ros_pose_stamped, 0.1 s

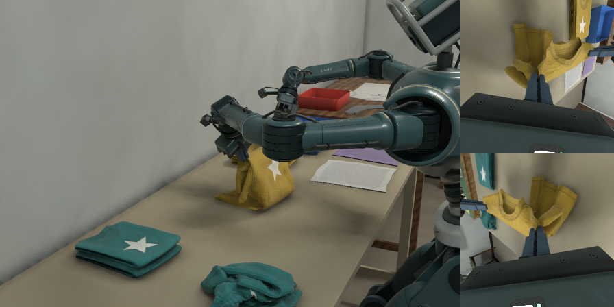R 525 -141 181, 4 63 -78, 37 -73 -58, 3. L 524 104 180, 4 -63 -77, -37 -73 58, 3. Base. Camera -110 1513 676, 41 -86 -30, -90 -43 0
right_pose: {position: {x: 0.5251, y: -0.1409, z: 0.1813}, orientation: {x: -0.926, y: -0.172, z: -0.080, w: 0.326}}
right_gripper: {position: 0.0033}
left_pose: {position: {x: 0.5243, y: 0.1040, z: 0.1795}, orientation: {x: 0.926, y: -0.171, z: 0.081, w: 0.326}}
left_gripper: {position: 0.0033}
base: {forward: 0.0000, left: 0.0000, turn_left: 0.000}

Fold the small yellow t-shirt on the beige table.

right_pose: {position: {x: 0.5236, y: -0.1403, z: 0.2049}, orientation: {x: -0.906, y: -0.229, z: -0.108, w: 0.338}}
right_gripper: {position: 0.0029}
left_pose: {position: {x: 0.5234, y: 0.1053, z: 0.2035}, orientation: {x: 0.907, y: -0.224, z: 0.111, w: 0.339}}
left_gripper: {position: 0.0016}
base: {forward: 0.0001, left: -0.0001, turn_left: 0.000}
